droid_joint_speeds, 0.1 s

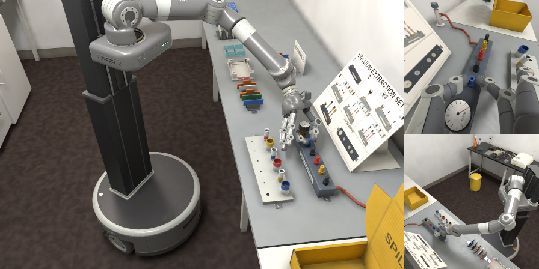R joints -67 99 -69 81 45 24 137, 780 134 80, 66 -47 -59, -57 -82 2, 12, tips 0 -19 175, 30 103 173, 0 17 177, -30 95 176. Torso joints 907. Base. Camera 1005 -918 1006, -42 62 -67, 84 54 -3

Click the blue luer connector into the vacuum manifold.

[-0.04, -0.13, 0.02, 0.13, 0.00, -0.04, -0.09, 0.85, 0.000, -0.017, 0.007, 0.000, 0.061, -0.046, 0.000, 0.018, 0.004, 0.000, 0.087, -0.046, 0.000, 0.000, 0.000, 0.00]
